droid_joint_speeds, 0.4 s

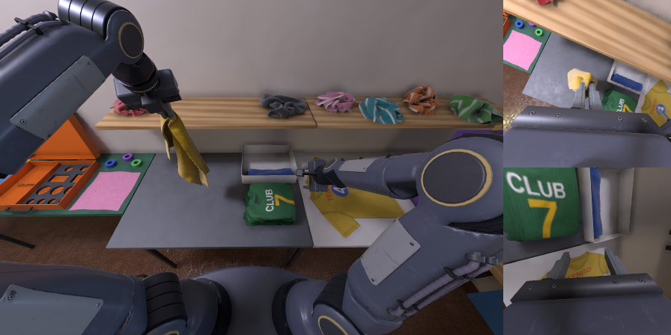R joints -36 19 -46 121 35 10 -135, 490 -227 220, 57 11 -81, 82 1 57, 66. L joints -56 2 -31 78 -34 81 38, 461 228 535, 51 11 -86, 31 -95 6, 7. Torso joints 519. Base. Head 0 48. Camera 51 0 772, 67 0 -74, 0 -100 0

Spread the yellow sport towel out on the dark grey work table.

[0.00, 0.00, 0.00, 0.00, 0.00, 0.00, 0.00, 0.40, -0.02, 0.37, -0.34, -0.30, 0.30, 0.26, 0.37, 0.96, 0.000, 0.000, 0.000, 0.000, 0.00, 0.00]
